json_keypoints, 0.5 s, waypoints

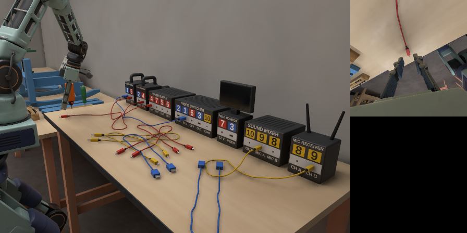R 308 312 68, -29 10 -95, -32 -95 0, 34. Base. Camera -68 -1044 415, 58 76 -30, 79 -61 0
{"arm": {"points": [343.1, 299.9, 181.9, 316.5, 337.1, 67.7, 299.1, 286.2, 67.8]}, "base": [0.0, 0.0, 0.000]}

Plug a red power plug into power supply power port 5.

{"arm": {"points": [342.9, 299.2, 140.0, 316.6, 336.6, 25.8, 299.0, 285.6, 25.9]}, "base": [0.1, 0.0, 0.000]}
